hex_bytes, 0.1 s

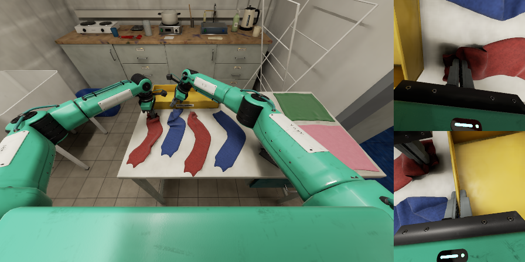R -149 525 618, -57 82 -2, -3 0 100, 5. L -253 546 541, 0 100 0, 0 0 -100, 4. Base. Head 0 52. Camera 1425, 0 79 62, 100 0 0

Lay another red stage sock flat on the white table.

800800800800800800FF57F881F806800800800FFF800800800800800
